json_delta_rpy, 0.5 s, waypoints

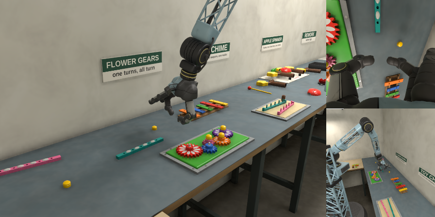R 528 -450 83, 20 -21 -96, 48 -83 28, 31, tips 0 -28 158, 30 121 160, 0 26 160, -30 120 161. Base. Camera 765 534 478, -18 -93 -33, -98 19 0

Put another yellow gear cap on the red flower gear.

{"arm": {"position": {"x": 56.5, "y": -67.4, "z": -18.1}, "rotation": {"roll": 8.3, "pitch": 8.3, "yaw": 0.5}, "grip": 0.21, "thumb": {"thumb_x": 0.0, "thumb_y": 0.3, "thumb_z": 0.0}, "index": {"index_x": 0.0, "index_y": 3.5, "index_z": -3.5}, "ring": {"ring_x": 0.0, "ring_y": 5.9, "ring_z": -4.7}}}
